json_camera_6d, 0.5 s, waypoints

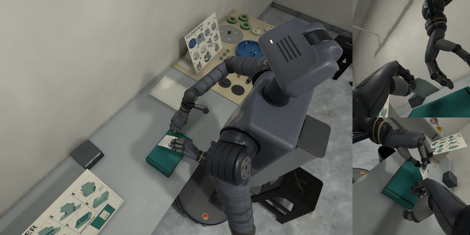R 31 60 1082, 2 43 90, -57 75 -34, 52, tips 15 13 125, 21 80 125, 4 80 125, -12 81 122, -27 83 109. L -9 129 986, -85 -12 51, 33 64 69, 0, tips 15 -42 124, 21 -52 125, 4 -54 125, -12 -51 121, -27 -50 109. Base. Camera 1077, 6 -52 -85
{"right": {"position": [0.031, 0.060, 1.082], "rotation": [0.824, 0.506, -0.255, -0.567, 0.749, -0.342], "gripper": 0.052, "thumb": [0.015, 0.013, 0.125], "index": [0.021, 0.080, 0.125], "middle": [0.004, 0.080, 0.125], "ring": [-0.012, 0.081, 0.122], "little": [-0.027, 0.083, 0.109]}, "left": {"position": [-0.009, 0.129, 0.986], "rotation": [0.411, -0.760, 0.504, 0.332, 0.639, 0.694], "gripper": 0.000, "thumb": [0.015, -0.042, 0.124], "index": [0.021, -0.052, 0.125], "middle": [0.004, -0.054, 0.125], "ring": [-0.012, -0.051, 0.121], "little": [-0.027, -0.050, 0.109]}, "base": [0.000, 0.000, 0.000]}

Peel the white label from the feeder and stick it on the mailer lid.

{"right": {"position": [0.030, 0.060, 1.082], "rotation": [0.824, 0.506, -0.255, -0.567, 0.749, -0.342], "gripper": 0.053, "thumb": [0.015, 0.013, 0.124], "index": [0.021, 0.081, 0.125], "middle": [0.004, 0.081, 0.125], "ring": [-0.012, 0.081, 0.122], "little": [-0.028, 0.084, 0.109]}, "left": {"position": [-0.007, 0.129, 0.985], "rotation": [0.411, -0.760, 0.504, 0.332, 0.639, 0.694], "gripper": 0.000, "thumb": [0.016, -0.053, 0.120], "index": [0.020, -0.043, 0.122], "middle": [0.004, -0.050, 0.123], "ring": [-0.012, -0.051, 0.121], "little": [-0.027, -0.050, 0.109]}, "base": [0.000, 0.000, 0.000]}
